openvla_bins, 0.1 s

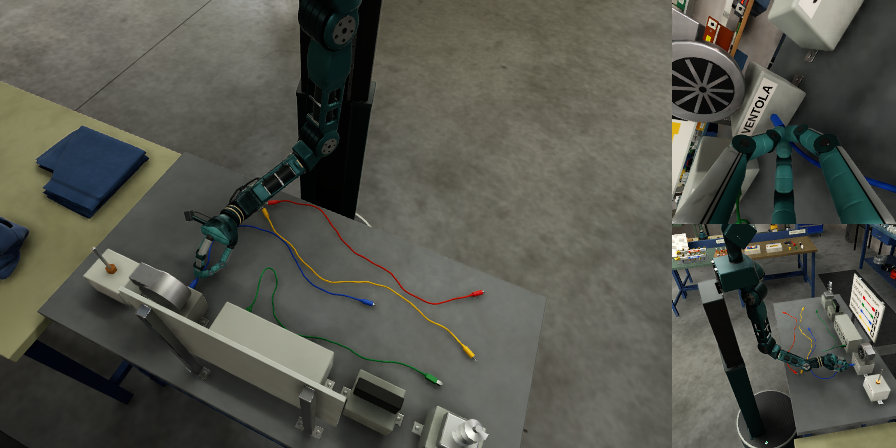R -355 125 1077, -44 89 -9, 16 17 97, 0, tips 0 -5 153, 6 4 153, -6 3 152. Base. Camera 1032, 5 -55 -83

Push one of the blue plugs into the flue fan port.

127 129 127 128 128 128 83 128 128 128 128 128 128 128 128 128 128 128 128
